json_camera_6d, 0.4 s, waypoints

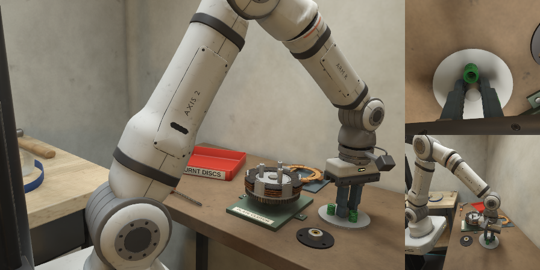R 323 169 772, -2 96 27, -95 7 -32, 20. Camera 384, 2 -96 -26
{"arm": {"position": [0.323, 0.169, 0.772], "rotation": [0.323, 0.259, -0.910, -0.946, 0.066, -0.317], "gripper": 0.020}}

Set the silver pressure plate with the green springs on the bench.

{"arm": {"position": [0.323, 0.171, 0.773], "rotation": [0.323, 0.259, -0.910, -0.946, 0.066, -0.317], "gripper": 0.035}}
